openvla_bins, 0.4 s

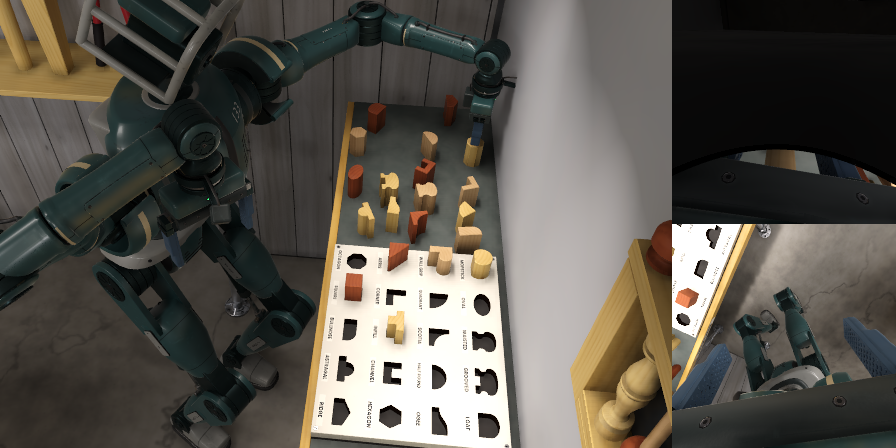R -184 21 1001, -1 67 74, -78 46 -43, 110. L 337 -219 1591, 0 67 74, -29 71 -64, 54. Base. Camera 1124, 1 -67 -74

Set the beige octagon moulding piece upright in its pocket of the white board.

128 128 128 128 128 128 255 128 140 141 128 128 128 125 128 128 128
